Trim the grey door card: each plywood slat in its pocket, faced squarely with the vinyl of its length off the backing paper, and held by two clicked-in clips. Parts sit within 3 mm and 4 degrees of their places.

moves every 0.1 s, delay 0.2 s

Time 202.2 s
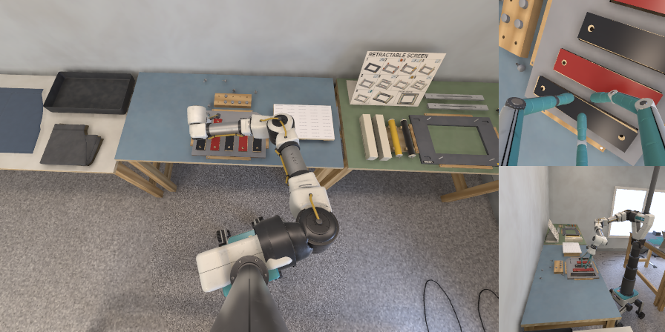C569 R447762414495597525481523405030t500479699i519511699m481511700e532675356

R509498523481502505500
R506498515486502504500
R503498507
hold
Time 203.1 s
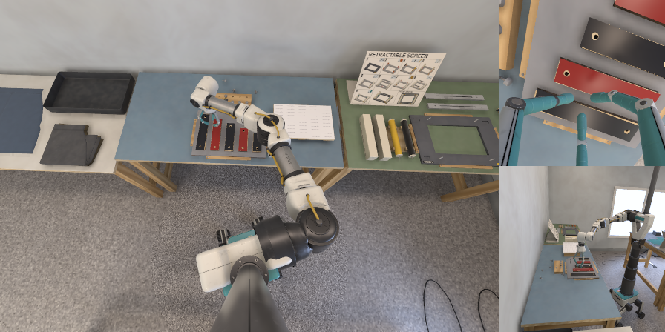C569 R449762421489599503477500403030t500479699i519511699m481511700e522673354

B514509493
B521514489
B528520486
B535524483
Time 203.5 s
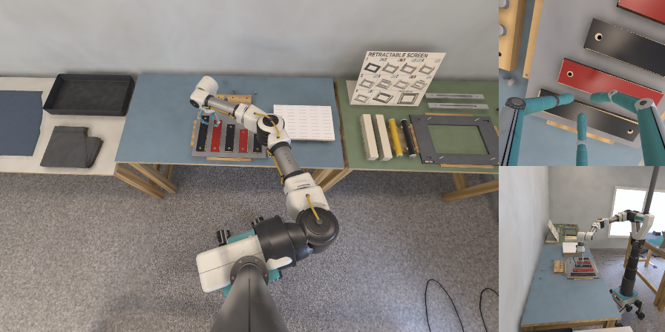C569 R448762421489599503477500403030t500479699i519511699m481511700e518673355

B541528480
B546531478
B551533475
B555535473
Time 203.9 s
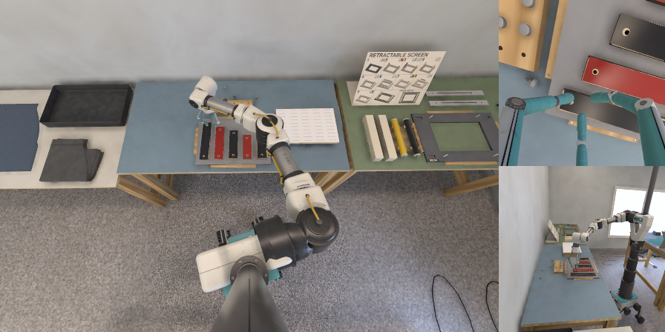C569 R448762421489599503477500403030t500479699i519511699m481511700e517673356

B557537472
R501499499 B558538472
B559538472
B559538471
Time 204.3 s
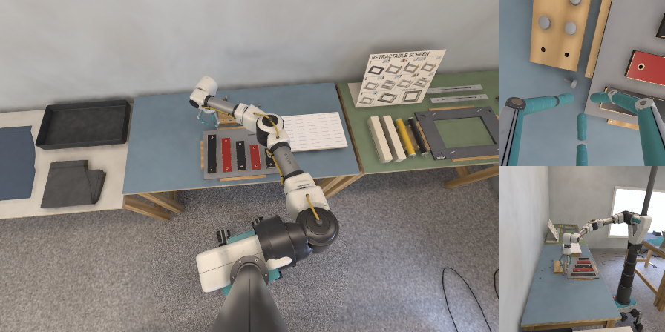C569 R449762421490599503477500403030t500479699i519511699m481511700e519673356

B558538472
B556536473
B552534475
B548531477
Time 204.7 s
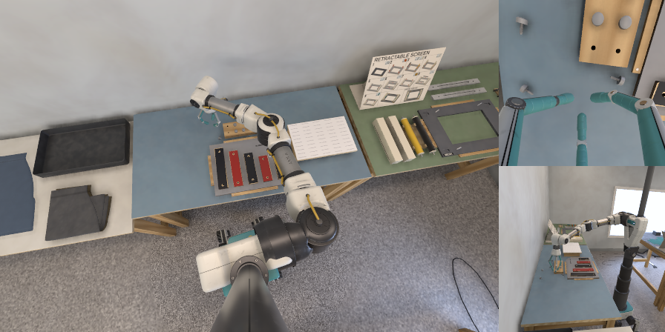C569 R450762421490599503477500403030t500479699i519511699m481511700e521673356

B543528479
B537525482
B530521485
B524516488
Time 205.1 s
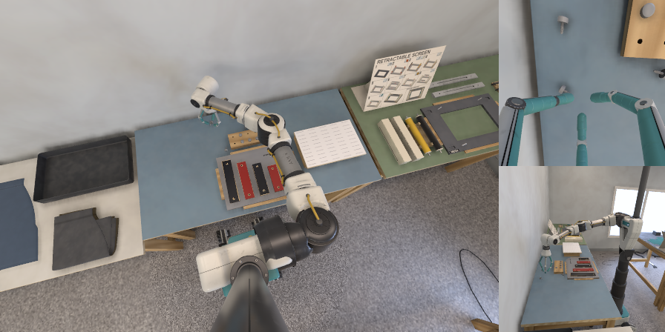C569 R450762421490599503477500403030t500479699i519511699m481511700e522673355

B517511492
B509506496
hold
hold
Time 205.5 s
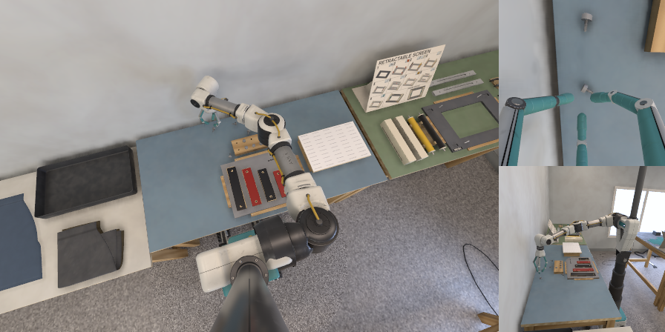C569 R451762421490599503477500403030t500479699i519511699m481511700e524673354

hold
hold
hold
hold
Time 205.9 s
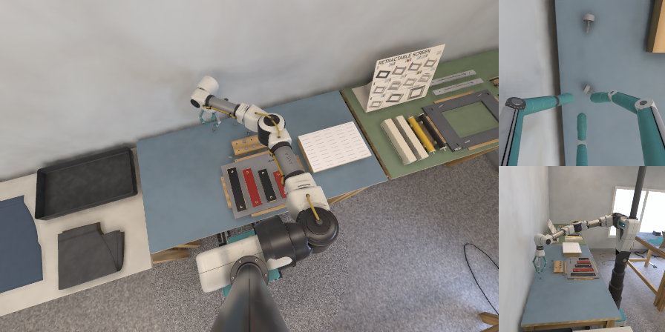C569 R450762421489599503477500403030t500479699i519511699m481511700e522673355

hold
hold
hold
R502516501
